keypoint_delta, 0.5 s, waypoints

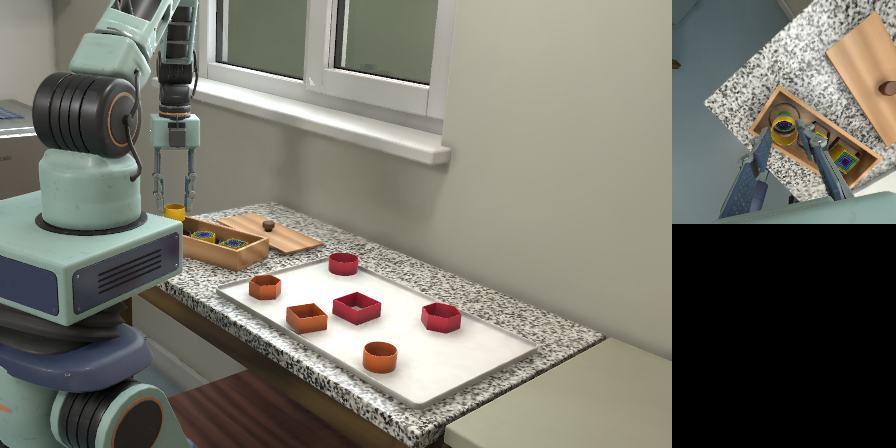R -314 464 1525, 0 100 0, 94 1 33, 44. Base. Camera 557, 2 31 95, 100 -6 0

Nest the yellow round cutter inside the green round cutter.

R500508502504501501495501498 B500500500
